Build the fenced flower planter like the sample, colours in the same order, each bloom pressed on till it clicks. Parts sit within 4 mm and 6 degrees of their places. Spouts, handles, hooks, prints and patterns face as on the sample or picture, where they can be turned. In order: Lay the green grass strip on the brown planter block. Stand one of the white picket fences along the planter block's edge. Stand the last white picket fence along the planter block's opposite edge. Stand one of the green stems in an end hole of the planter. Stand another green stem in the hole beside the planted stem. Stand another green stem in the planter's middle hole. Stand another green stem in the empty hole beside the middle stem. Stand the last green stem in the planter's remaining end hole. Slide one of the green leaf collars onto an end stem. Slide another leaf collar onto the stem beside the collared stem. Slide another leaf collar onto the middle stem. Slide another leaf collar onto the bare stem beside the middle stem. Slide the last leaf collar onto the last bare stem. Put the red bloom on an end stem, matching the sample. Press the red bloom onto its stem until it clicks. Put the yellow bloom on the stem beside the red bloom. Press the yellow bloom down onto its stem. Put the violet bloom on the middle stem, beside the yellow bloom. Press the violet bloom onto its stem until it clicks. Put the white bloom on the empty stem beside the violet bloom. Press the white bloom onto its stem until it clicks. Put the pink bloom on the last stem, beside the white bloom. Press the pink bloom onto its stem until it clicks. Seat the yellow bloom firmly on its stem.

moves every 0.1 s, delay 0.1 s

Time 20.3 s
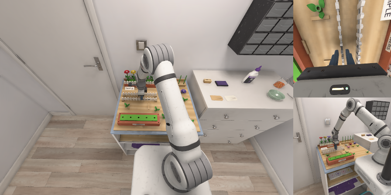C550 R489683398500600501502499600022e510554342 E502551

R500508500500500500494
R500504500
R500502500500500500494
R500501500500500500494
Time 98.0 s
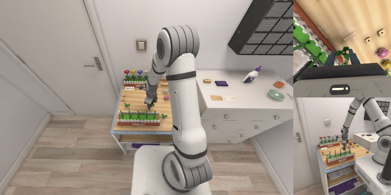C550 R503669370501600501546499589044e518532323 E502551

R451475488499487501500
R450477488499487500500
R449479488500488500500
R449481488500488500500
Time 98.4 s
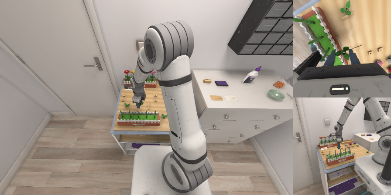C550 R482659364501600500529499596044e510528314 E502551

R448482488500487501500
R448484488500487501500
R450486488500488500500
R455489488499489500500
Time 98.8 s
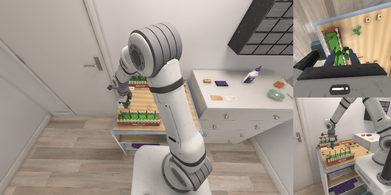C550 R460652359501600501510499599044e502529308 E502551

R466494491499491501500
R478498495500495501500
R490499498500498500500
R497499499500499500500
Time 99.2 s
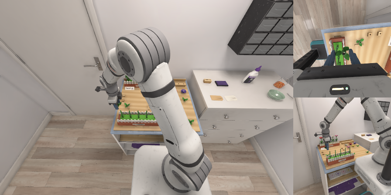C550 R449650356500600500502500600044e497530307 E502551

R500500500
hold
hold
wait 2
R504501494
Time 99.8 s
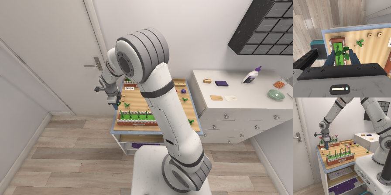C550 R449650356500600500501500600044e497530307 E502551

R508502487
R511503482501501499500
R512504482
R508508488501500499500
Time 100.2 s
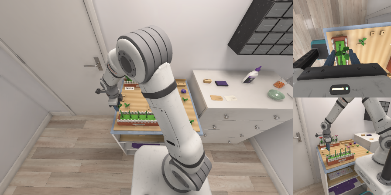C550 R453652350501600501502499600044e499528304 E502551

R504510494
R501512498
R500512500
R500515500
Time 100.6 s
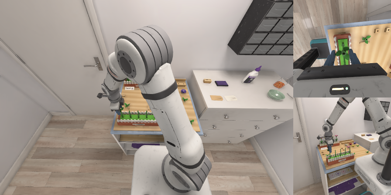C550 R455656349502600502502498600044e498529305 E502551

R500519500
R500523500
R500523500
R501519500
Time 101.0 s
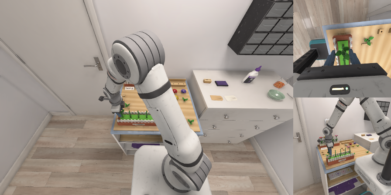C550 R454664349502600502502498600044e493533309 E502551

R501514500
R500507500
hold
hold
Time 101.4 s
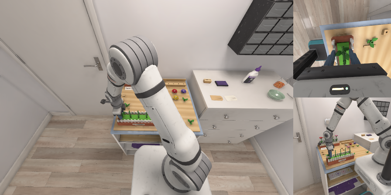C550 R454669349502600502502498600043e492535310 E502551

hold
hold
R500501500500500500509
hold
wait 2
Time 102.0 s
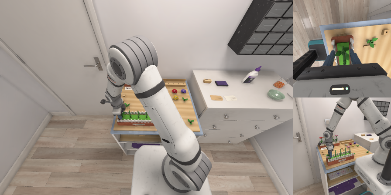C550 R455669349502600502502498600052e492535310 E502551

hold
hold
R500492500
R500483500
R501471501500502500500
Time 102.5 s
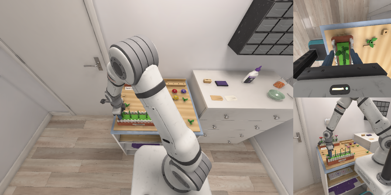C550 R455665349502600502502498600052e493533309 E502551

R500462504500503500500
R500461516499504500500
R501467528499506501500
R502485540499507501500
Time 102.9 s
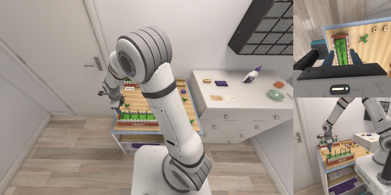C550 R455651355501600501508499600052e500528306 E502551

R502504545500506500500
R502522545500506500500
R502531540500506500500
R502538534500506500500
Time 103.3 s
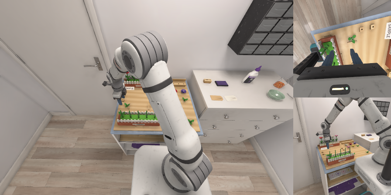C550 R456657373501600500517500599052e497537318 E502551

R501542528501506500500
R501543520501506501500
R501539513500505501500
R501530507500504501500
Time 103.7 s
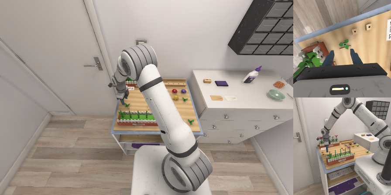C550 R456675382500600500525500597052e493550330 E502551

R500520503
R500509500501501500500
hold
hold
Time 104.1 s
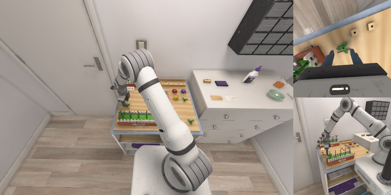C550 R456680383500600500527500596052e492553332 E502551

R500500500
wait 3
R500505500
R500511500500501500500
R500517500
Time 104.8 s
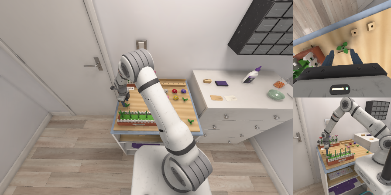C550 R456683383500600500528500596052e491555333 E502551

R500520500
R500518500
R500513500500500500497
R500507500
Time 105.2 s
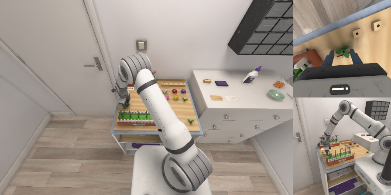C550 R456690383500600500528500596052e489560335 E502551

R500503500
R500501500500500500497
hold
R500500500500500500497
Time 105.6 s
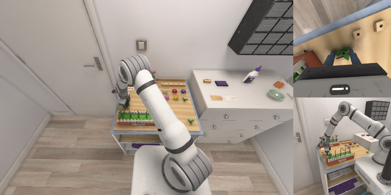C550 R456691383500600500528500596046e489560335 E502551

hold
R500499500500500500497
hold
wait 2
R500492500
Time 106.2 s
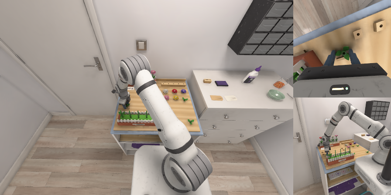C550 R456691383500600500528500596043e489560335 E502551

R501483498
R503471491500497500500
R505462482500494500500
R507457475500492500500
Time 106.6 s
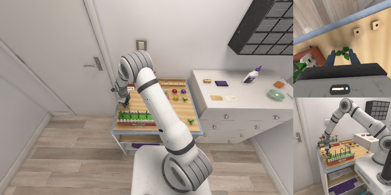C550 R457680380500600500524500597043e492551330 E502551

R509456470500491500500
R510457467499490500500
R510458467499490500500
R510461468499491500500
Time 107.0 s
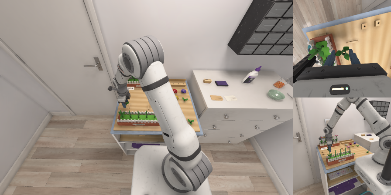C550 R461662367500600500511500599043e499535317 E502551

R509465471500493500500
R507475477500495499500
R505486484499496499500
R503495492
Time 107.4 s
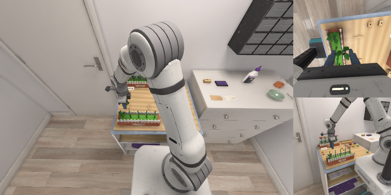C550 R464651357500600500502500600043e505526306 E502551

hold
R500499500500500500500
hold
R500500500
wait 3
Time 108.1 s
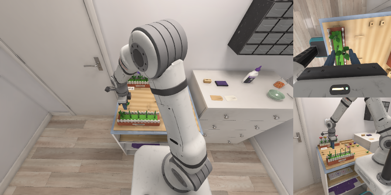C550 R465650356500600500501500600043e505526306 E502551

R504501494501500500500
R508502488501500501500
R511503483502500501500
R512504482502500501500
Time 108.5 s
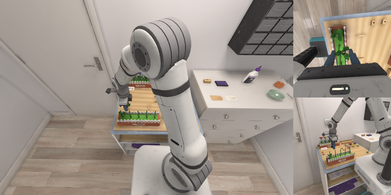C550 R468651351499600502502498600043e507524303 E502551

R508508487
R504510494
R501512498
R500512499
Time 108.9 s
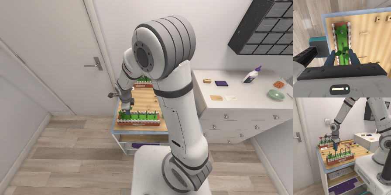C550 R470656348499600503502497600043e507524303 E502551

R500515500
R500519500
R500523501
R501523500
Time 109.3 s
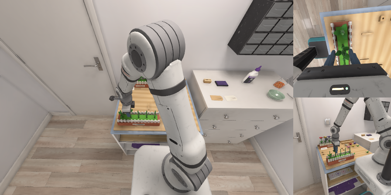C550 R470664348499600502501498600043e503528307 E502551

R501519500
R500514500
R500508500
hold
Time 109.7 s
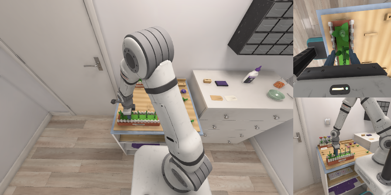C550 R470669349499600503501497600043e500531311 E502551

hold
R500500499500500500497
hold
hold
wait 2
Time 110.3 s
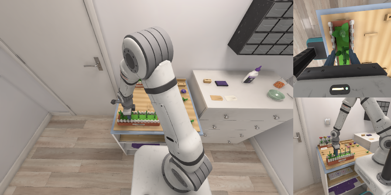C550 R470669348499600503501497600043e500531311 E502551

hold
R500500500500500500509
hold
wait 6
R500492500
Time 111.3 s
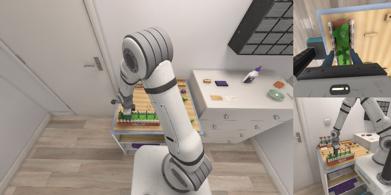C550 R470669348499600503501497600052e500531311 E502551

R501481500
R502466500500499500500
R507457501500497500500
R523459504500493500500
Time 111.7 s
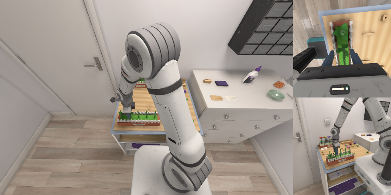C550 R470659348499600503500497600052e507524304 E502551

R540468506499490500500
R550478508499488499500
R553486509500488499500
R555493509500488499500
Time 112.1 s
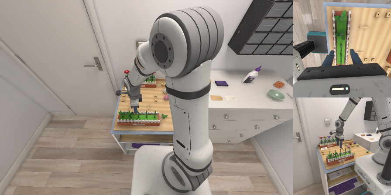C550 R487647351499600502485498599052e520518297 E502551

R557499509499488499500
R556506509499487499500
R555514508500487499500
R551523508500488499500
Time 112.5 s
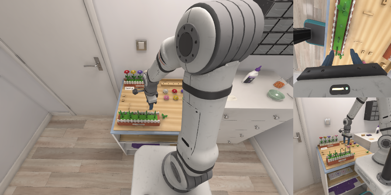C550 R510647355499600501468499595052e529517299 E502551

R547531507500488499500
R539540507500488499500
R532546505500488499500
R522549503500488499500
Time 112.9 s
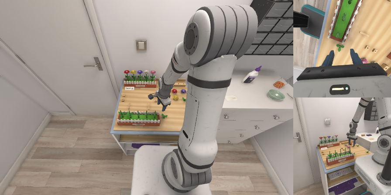C550 R530664358499600501450499587052e534524314 E502551

R513547502500489499500
R507537501500492499500
R503524500500495499500
R501511500
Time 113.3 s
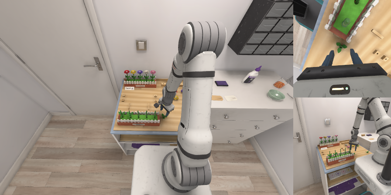C550 R534679359500600500440500580052e535533328 E502551

R500503500500499500500
hold
hold
hold
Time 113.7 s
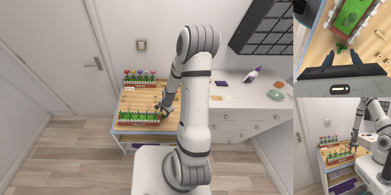C550 R534680359500600500439500579052e535534329 E502551

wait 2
R501505500
R501511500
R500518500
R500521500
